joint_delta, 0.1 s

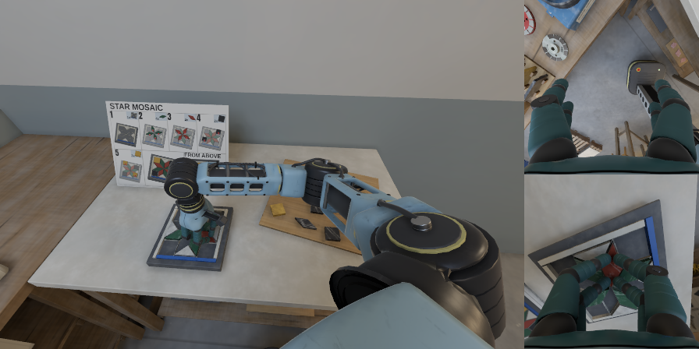R joints 55 34 -65 100 63 -98 -58, 460 -123 909, 0 0 -100, -44 90 0, 2, tips 19 -8 130, 19 10 130, -19 9 130, -19 -9 130. L joints 25 112 -10 110 -66 98 -75, 353 442 1158, 0 0 -100, 0 -100 0, 112, tips 19 66 131, 19 -66 131, -19 -66 131, -19 66 131. Torso joints 738. Base. Head -40 44. Camera 116 -51 1442, 55 -46 -70, -64 -77 0

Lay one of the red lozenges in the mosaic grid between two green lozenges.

R500498502499499497514498t500507496i500487494m500489494r500511494 L499500501500500500500500 B500500500
